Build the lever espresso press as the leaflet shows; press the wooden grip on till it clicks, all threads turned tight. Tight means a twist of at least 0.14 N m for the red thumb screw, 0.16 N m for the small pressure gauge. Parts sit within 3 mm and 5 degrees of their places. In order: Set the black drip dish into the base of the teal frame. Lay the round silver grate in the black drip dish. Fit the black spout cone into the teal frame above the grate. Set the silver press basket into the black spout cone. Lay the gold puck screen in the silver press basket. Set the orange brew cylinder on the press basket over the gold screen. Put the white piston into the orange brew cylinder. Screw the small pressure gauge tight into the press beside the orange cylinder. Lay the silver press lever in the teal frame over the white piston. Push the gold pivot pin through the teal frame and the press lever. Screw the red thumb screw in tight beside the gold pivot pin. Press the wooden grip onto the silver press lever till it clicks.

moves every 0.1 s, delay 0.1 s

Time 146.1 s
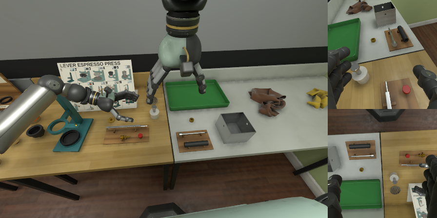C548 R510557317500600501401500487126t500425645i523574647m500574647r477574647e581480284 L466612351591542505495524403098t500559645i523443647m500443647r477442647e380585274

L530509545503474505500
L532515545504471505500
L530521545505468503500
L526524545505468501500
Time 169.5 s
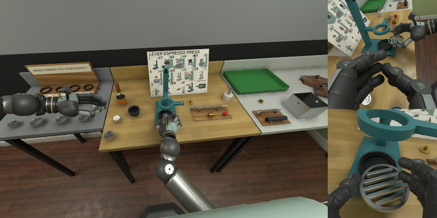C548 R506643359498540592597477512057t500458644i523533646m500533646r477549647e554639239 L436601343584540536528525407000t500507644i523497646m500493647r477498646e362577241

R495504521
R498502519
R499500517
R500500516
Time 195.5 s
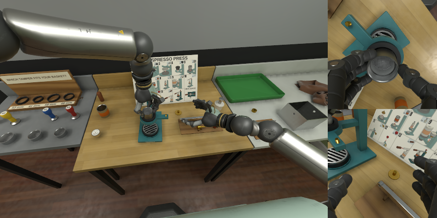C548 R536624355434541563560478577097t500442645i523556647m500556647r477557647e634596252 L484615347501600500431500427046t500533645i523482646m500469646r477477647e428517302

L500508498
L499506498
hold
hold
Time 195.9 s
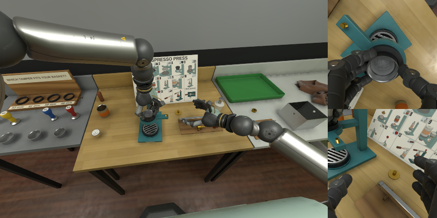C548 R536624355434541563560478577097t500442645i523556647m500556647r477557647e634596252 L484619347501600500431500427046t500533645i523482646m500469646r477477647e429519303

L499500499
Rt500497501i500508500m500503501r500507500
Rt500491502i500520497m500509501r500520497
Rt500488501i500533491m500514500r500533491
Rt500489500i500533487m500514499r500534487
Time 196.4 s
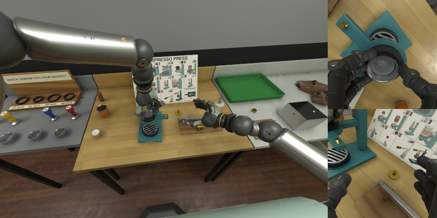C548 R536624355434541563560478577104t500439645i523564646m500560647r477564647e634596252 L484619347501600500431501427046t500533645i523482646m500469646r477477647e428519303

Rt500490499i500523488r500523488
Rr500512492
Ri500508494r500506495
Rr500506495
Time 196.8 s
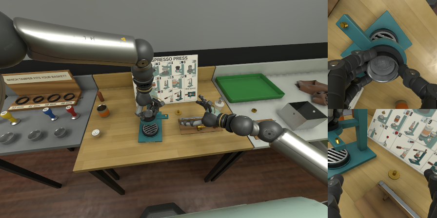C548 R536624355434541563560478577126t500426645i523597634m500574646r477596635e634596252 L484619347501600500431501427046t500533645i523482646m500469646r477477647e428519303

R499498500501499499500t500502500i500504497m500497501r500506495 Lt500491498i500503499m500506499r500507498
R499491508504496494500t500506500m500494500 Lt500497500i500501500m500502500r500502500
R499484517507493488500t500509500m500491500 L499500499500501500500t500501500i500499500m500499500r500499500
R499480524510489483500t500510500m500490500
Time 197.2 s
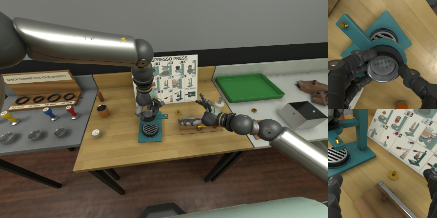C548 R536622356434541562557475578126t500427645i523602629m500571647r477602630e634596254 L484619347501600500431501427046t500533645i523482646m500469646r477477647e428519303

R499479527512485480500t500510500m500490500 L499499499499500500500i500499500m500499500r500499500
R500480528513481480500t500508500m500489500 L499490499499499500500t500500499i500498500m500498500r500498500
R500481528514478481500t500506499m500489500 L499480499t500502500i500496500m500496500r500496500
R501483528515475482500t500506499m500489500 L498475498t500506500i500491500m500493500r500491500
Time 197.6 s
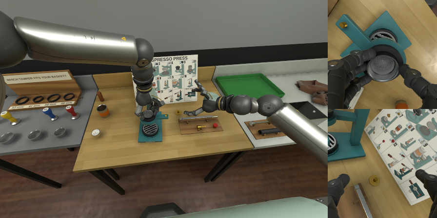C548 R536614367433549556529449581102t500439646i523602629m500559647r477603629e631592270 L484618347500600499431500427049t500535645i523481646m500468646r477476647e429519303

R502486527515473482500t500506499m500489500 L495476497t500510500i500484500m500491500r500485500e498486493
R503490527517471484500t500507500m500488500 L485478495t500509500i500482500m500491500r500486500e490485491
R503494525518470486500t500508500m500488500 L471480494t500506500i500486500m500495500
R503497523519469488500t500509500m500488500 L455481493t500502500m500499500
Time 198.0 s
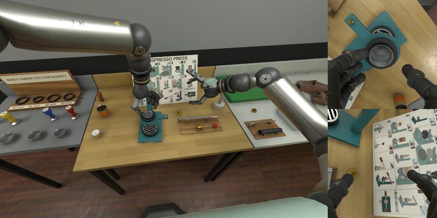C548 R537609379427556540483429568082t500445645i523602629m500545647r477603629e624587287 L481608347500600500431500427065t500542645i523467646m500460647r477463647e426513299

R502500520519469489500t500509500m500489500 L444482494499500501500t500499500m500501500
R502503518520469490500t500509500m500488500e476473536 L438488495e465492481
R502505516521469492500t500509500m500488500e476466533 L438494497e466496481
R503507514522470492500t500509500m500495500e475462531 L444499496500500500500e467500482
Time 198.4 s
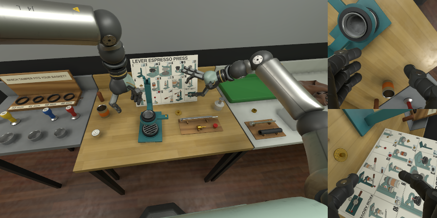C548 R538610388422559521448420530060t500454645i523602629m500532647r477603629e615577302 L460602345500600499431499427067t500544645i523460646m500458646r477459647e411508291

R502508512522471492500t500510500m500495500e469465530 L454500495501500499500e472503485
R501510509522471492500t500511500m500497500e463465530 L465498493e478502486
R499512507522471491500t500512500e459467527 L477497493e487500490
R499513504522472490500e462471522 L489497495
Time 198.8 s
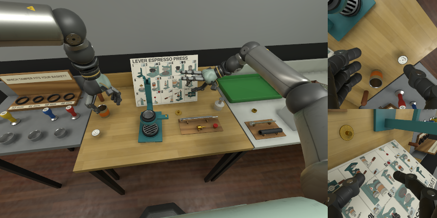C548 R539614394423563506437425478042t500464645i523602629m500524647r477603629e603562314 L440601343501600500432501427067t500543645i523459646m500458647r477459647e397508283

R498514501521472488500t500503499i500499501m500493498r500499501e463477518
R495517497517474483500t500502500i500500499m500499500r500500499e466481514
R490522493514477477500t500504500m500501500e471484510
R483525485510484471500t500504499i500499500m500497499r500500499
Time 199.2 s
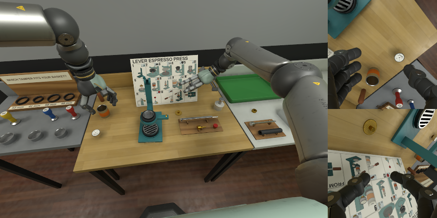C548 R538620395435576497444450434030t500472645i523602630m500520646r477602630e590552321 L437601342501600500431500427067t500543645i523459646m500459647r477459647e396508281

R477527478508490466500t500509497i500497502m500489496r500499501
R474528472506495465500t500502500i500501500m500502500r500504497
R475527472505497468500i500500501e458492509
R482525480502498477500i500502499e456494508
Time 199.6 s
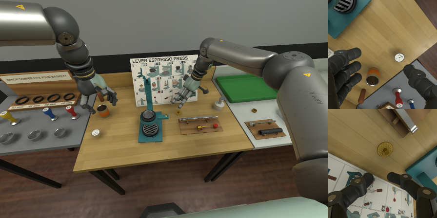C548 R530632388477597499442486420020t500478644i523601630m500515644r477599633e582547323 L437601342501600500431500427067t500543645i523459646m500458647r477459647e396508281

R491520490499500487500
R497511495
R500504497499500499500
R502499498
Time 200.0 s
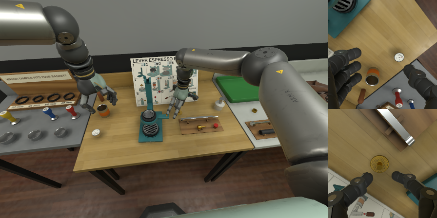C548 R526641382500600500442500419029t500476645i523603629m500522646r477601631e569546325 L437600342501600500431500427067t500543645i523459646m500458647r477459647e397508281

hold
hold
hold
R500500499
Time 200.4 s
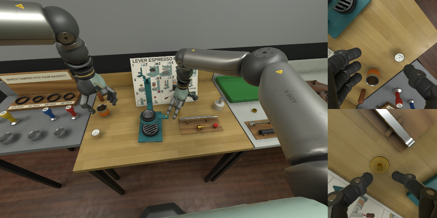C548 R526641382500600500442500419029t500476645i523603629m500523646r477601631e568546326 L437600342501600500431500427067t500543645i523459646m500458647r477459647e396508281

R500500499
hold
hold
R500506501
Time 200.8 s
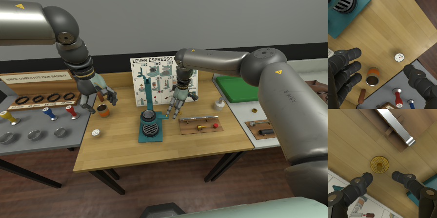C548 R526641382500600500442500419029t500476645i523603629m500523646r477601631e568546326 L437600342501600500431500427067t500543645i523459646m500458647r477459647e396508281

R500513504t500502500m500499500
R501520503t500505500m500496500
R501522501
R501517499t500504500m500496500
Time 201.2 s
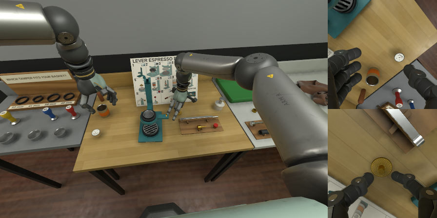C548 R526648384500600499442500419025t500478645i523603629m500521646r477601631e566550326 L437600342501600500431500427067t500543645i523459646m500458647r477459647e396508281

R500511498t500502500m500499500
R500505498t500506498i500498501m500491497r500500499
Rt500501500i500500499m500498500r500502498
Rt500504499i500499500m500495499r500501499
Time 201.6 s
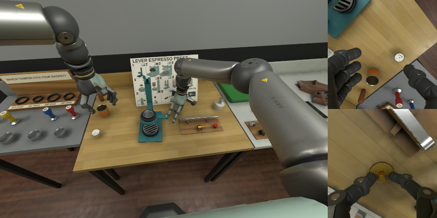C548 R526652384500600500442500419015t500482644i523601630m500515645r477600632e564553326 L437600342501600500431500427067t500543645i523459646m500458647r477459647e396508281

Rt500499501i500502499m500503502r500504497
Rt500503501m500499502
Rt500503501m500498501
Rt500504500m500496500
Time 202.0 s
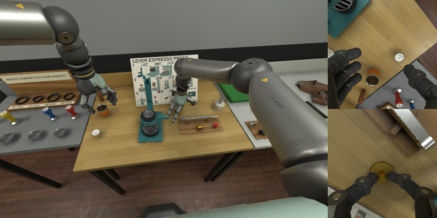C548 R526652384500600500442500419014t500484645i523603629m500515647r477602630e564553326 L437600342501600500431500427067t500543645i523459646m500458647r477459647e396508281

Rt500505500m500494500
Rt500501499m500498499
Rt500505497i500498501m500491496r500498502
Rt500510495i500495504m500484492r500494505
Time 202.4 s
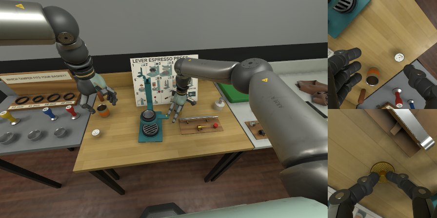C548 R526652384500600500442500419009t500486645i523603629m500513647r477603629e564553326 L437600342501600500431500427067t500543645i523459646m500458647r477459647e396508281

Rt500513494i500494505m500480490 L501499499
Rt500513495i500494505m500481491r500494505
Ri500494505r500494505
Rt500513495i500493505m500481491r500494505
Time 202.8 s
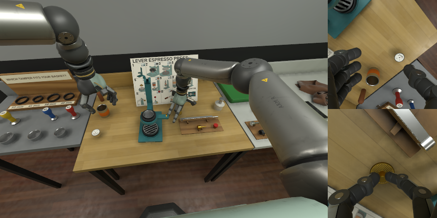C548 R526652384500600500442500419006t500487644i523596635m500511646r477597634e564553326 L437600342501600500431500427067t500543645i523459646m500458647r477459647e396508281

Ri500493504m500480490r500493505
Ri500493504
Ri500493504
R501498498i500493504r500498501
Ri500493504r500498501
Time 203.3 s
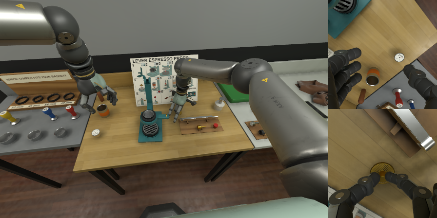C548 R526652384500600500442500419006t500487644i523587640m500511646r477589640e564553326 L437600342501600500431500427067t500543645i523459646m500458647r477459647e396508281

Ri500493503r500497502
R501499498r500496502
hold
hold
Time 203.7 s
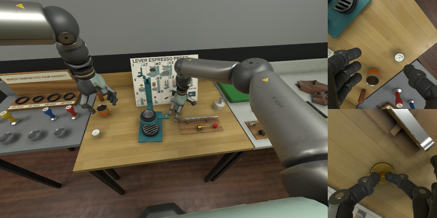C548 R526652384500600500442500419006t500487644i523578645m500511646r477585642e565553326 L437600342501600500431500427067t500543645i523459646m500458647r477459647e396508281

R501491499r500498501
R500481498500499500500r500497501
R498469497501496500500
R495460495501493500500
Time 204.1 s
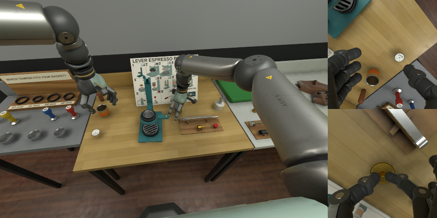C548 R526647383500600500443500418006t500487644i523578645m500512646r477581644e566551326 L437600342501600500431500427067t500543645i523459646m500458647r477459647e396508281

R492451491501492501500r500497501e502466497
R490447488501491501500e502460495
R489449486501491501500e500460493
R487454485500491501500e498464491
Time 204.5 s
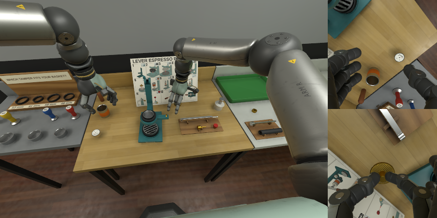C548 R522627380499600502454501411006t500487644i523578645m500512646r477578645e569537324 L437601342501600500431500427067t500543645i523459646m500458647r477459647e396508281

R484455481500489500500e496467490
R478454475501487500500e492463488
R470460468501486500500e488467488
R464468464500484500500e482476491
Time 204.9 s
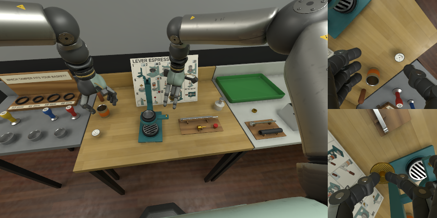C548 R513607371498600503470503405006t500487644i523578645m500511646r477578645e569520319 L437601342501600500432500427067t500543645i523459646m500458647r477459647e396508281

R457482462499484499500
R453496462498484499500
R456508468498487499500
R462512475498489499500
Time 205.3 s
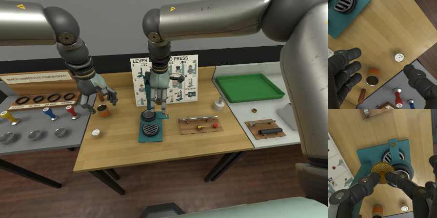C548 R495602356499600501493501400006t500487644i523578645m500512646r477578645e560513317 L437600342501600500432500427067t500543645i523459646m500458647r477459647e397508282

R473513483499492499500
R483511489499495500500
R494506494
R500501498
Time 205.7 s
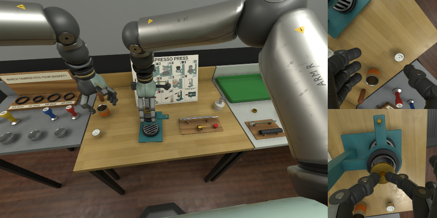C548 R484607349500600500503500400006t500487644i523578645m500512646r477578645e550516317 L437601342501600500431500427067t500543645i523459646m500458647r477459647e397508282

hold
hold
hold
hold
R502499499
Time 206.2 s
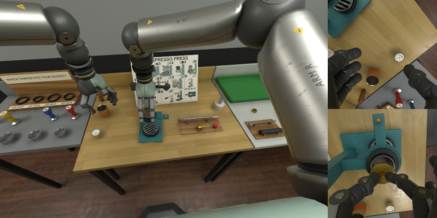C548 R484607349500600499503499400006t500487644i523578645m500512646r477578645e549516317 L437601342501600500431500427067t500543645i523459646m500458647r477459647e397508282

hold
hold
hold
R501506499
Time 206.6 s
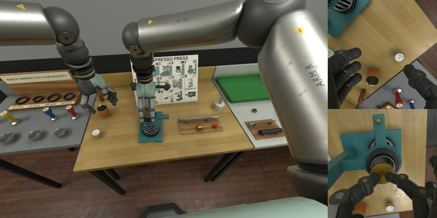C548 R484607349500600499503499400006t500487644i523578645m500511646r477578645e549516317 L437601342501600500431500427067t500543645i523459646m500458647r477459647e397508282

R501512499
R501513498
R500509498
hold
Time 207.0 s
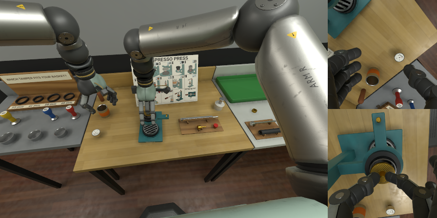C548 R484612349500600499503499400006t500487644i523578645m500512646r477578645e549518318 L437601342501600500431500427067t500543645i523459646m500458647r477459647e397508281

R501500499500500500500
hold
hold
R501501498
R500503498
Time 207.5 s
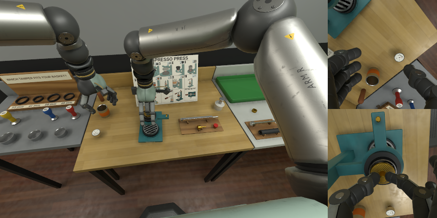C548 R484613349500600499503499400006t500487644i523578645m500511646r477578645e549519319 L437601342501600500431500427067t500543645i523459646m500458647r477459647e397508282

R500505498
R501506499
R502508499
R501509498
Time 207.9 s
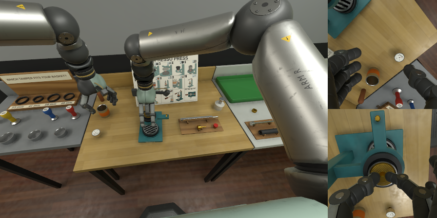C548 R484615349500600499503499400006t500488644i523578645m500512646r477578645e549520319 L437601342501600500431500427067t500543645i523459646m500458647r477459647e397508282

R500507498
R498503499
hold
hold
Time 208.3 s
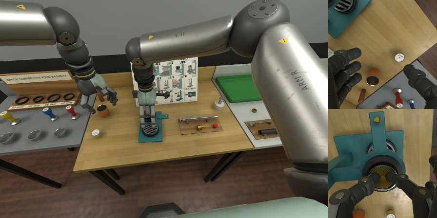C548 R484617349500600499503499400006t500488644i523578645m500511646r477578645e549522320 L437601342501600500432500427067t500543645i523459646m500458647r477459647e396508282

Lt500501501i500496501m500499501r500497501
Lt500509503i500484501m500491502r500486501
Lt500520503i500459496m500479502r500461496
Lt500528500i500450487m500472500r500450487
Lt500521499i500456482m500476498r500459485
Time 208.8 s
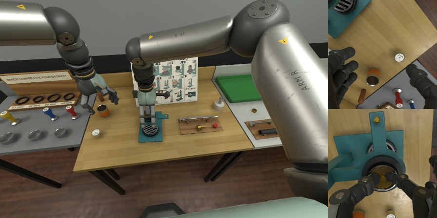C548 R484617349500600499503499400006t500488644i523578645m500511646r477578645e548522320 L437601342501600500431500427083t500551647i523442648m500450649r477444648e396508282

Lt500513498i500477487r500479489
Lt500509498i500488492r500490493
Lt500506498i500495496r500494496
Lr500495497
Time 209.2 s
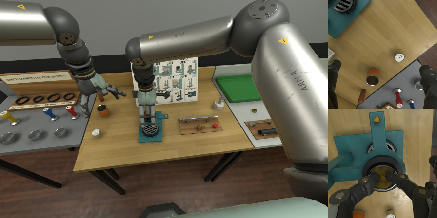C548 R484617349500600499503499400006t500488644i523578645m500511646r477578645e548522320 L437601342501600500431500427126t500572646i523400631m500426647r477404634e396508282

Rt500507497m500490496 L496502503t500497500m500503500r500495497
Rt500501500m500499500 L490505511500498500500t500493500m500507500
R498496499t500499500m500501500 L482511523502492501500t500490500m500510500
R499485499t500499500 L475516535503482502500t500490499m500511499
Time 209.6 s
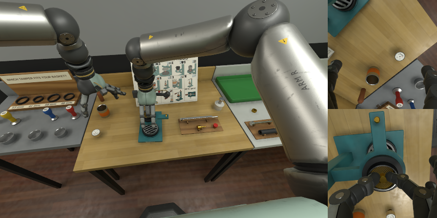C548 R484617349500600499503499400007t500487644i523578645m500512646r477578645e548522320 L435602345501600500432500426124t500572646i523398630m500429647r477398630e397509283

R500476499t500499500e498485494 L470520542504473502500t500491499m500510499
R502475499t500498500i500503499m500501500r500503499 L470521545505469502500t500493499m500510499
R512477499t500493500i500514493m500506500r500512494 L472522543504468501500t500494500m500510500
R527480500t500491500i500517491m500508500r500514492 L475522540502468500500t500494500m500506500
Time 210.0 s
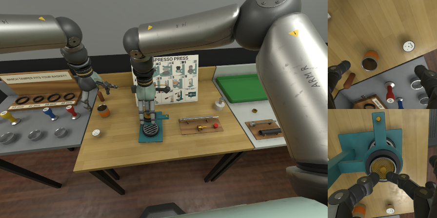C548 R484610349500600499503499400009t500486645i523578645m500513646r477579644e549517318 L424610362497600504462503408100t500561645i523398630m500443646r477399631e401517290

R544481503i500516490r500514492 L478520534501470499500t500493500m500506500
R556480505i500511492r500513491e544483491 L482518527500473498500t500492500m500505500
R564480507i500508493r500510492e546478485 L484519519499474497500t500496500m500502500
R565483507499500500500i500506495r500506495e545484485 L486520513499475498500t500499500i500501500m500508500r500499499e531534519
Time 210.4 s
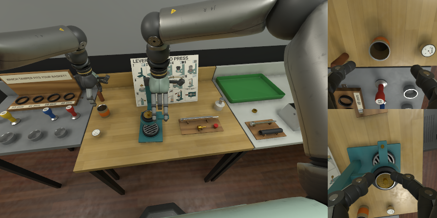C548 R501601350500600500503500400025t500478645i523596634m500521646r477596635e565510315 L413620377498600503506503400085t500554645i523398630m500451646r477399631e411530301

R561490507r500504496e541494488 L489520507499479499500t500502500i500499499m500502500
R556499506e536501490 L494519503500483499500t500499500i500499499
R547504505 L497514499500489499500t500495499r500498498
R532505503r500503498 L499505498500495500500t500494500i500498498m500507500r500499499
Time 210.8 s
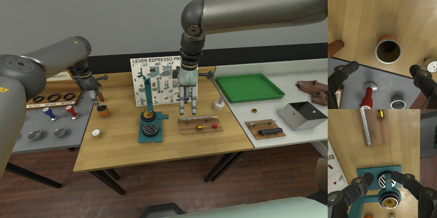C548 R527597354500600499503499400026t500477645i523603629m500521646r477600632e584506309 L408629382500600500537500407081t500553645i523400631m500455646r477400631e420543307

R518503500r500502498 L500501497t500498500i500498498m500499500r500498498
R507501499r500504497 Lt500499500m500501500
Rr500502498 Lt500499500i500496497m500496500r500496497
hold
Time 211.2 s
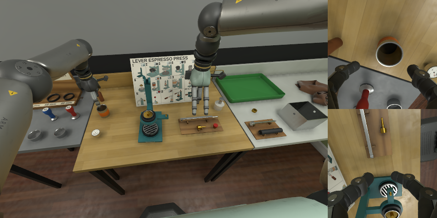C548 R536599355500600499503499400026t500477645i523603629m500521646r477601630e590507307 L408631382500600500542500409076t500549645i523400632m500456646r477400632e421545307

Li500497498r500498498
Rr500502498
hold
L501498495
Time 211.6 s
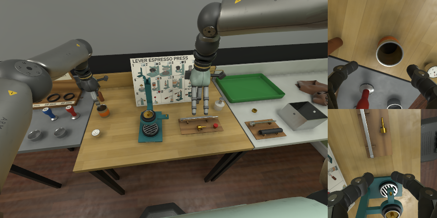C548 R536599355500600499503499400026t500477645i523603629m500521646r477600631e590507307 L408631382500600500541500409077t500549645i523397629m500454646r477398629e422545307

L501498494
L501499495
hold
hold
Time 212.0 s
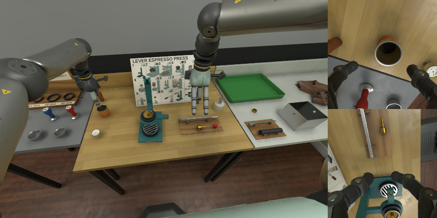C548 R536599355500600499503499400026t500477645i523603629m500521646r477600631e590507307 L408630381500600500541500409077t500549645i523398630m500454646r477398629e420544307

L502506495
L504513492
L505521490
L505525491501500500500t500498500m500502500
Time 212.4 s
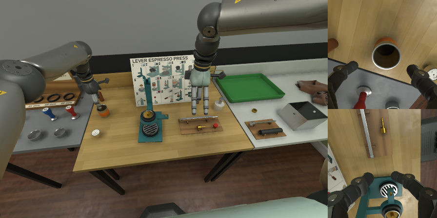C548 R536599355500600499503499400026t500477645i523603629m500521646r477600631e590507307 L409634380500600500541500409077t500549645i523398630m500454646r477398629e418545306

L504526493t500495500m500505500
L502522496
L501515498m500505500
L501509498t500497500
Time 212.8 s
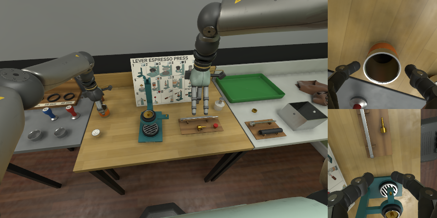C548 R536599355500600499503499400026t500477645i523603629m500521646r477600631e590507307 L410645379500600500541500409069t500545645i523398630m500458646r477398629e415549306

L500503498i500499499m500504500
Lt500493500i500501501m500510499r500503503
Lt500498500i500499499m500500501r500499500
Lm500500501
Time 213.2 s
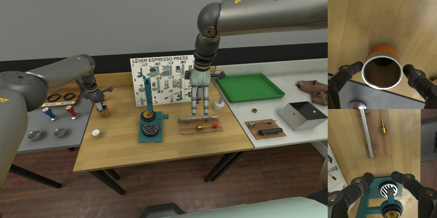C548 R536599355500600499503499400026t500477645i523603629m500521646r477600631e590507307 L410646379500600500541500409059t500541645i523399631m500464646r477398630e415551306

L501499497t500498500m500499500r500499499
Lt500495500
hold
Lt500495500
Lt500499500m500502500
Lt500495499i500500499m500509499r500500499
Lt500490498i500503502m500517497r500503502
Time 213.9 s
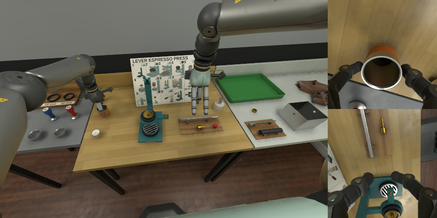C548 R536599355500600499503499400026t500477645i523603629m500521646r477600631e590507307 L410646379500600500541500409057t500537645i523399631m500463646r477399631e415551306

Lt500486497i500506505m500521496r500506505
Li500506505m500519496r500506505
Lt500485497i500504503m500520496r500505503
Li500504503r500504503
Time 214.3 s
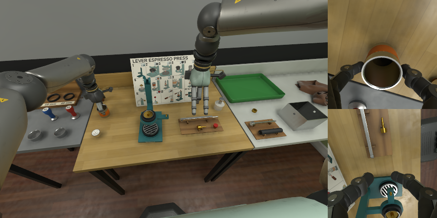C548 R536599355500600499503499400026t500477645i523603629m500521646r477600631e590507307 L410647379500600500541500409053t500536645i523407638m500465646r477408638e415551306

hold
Lr500505503
Li500502501r500502501
L500494497
L500485497500501500500r500502501
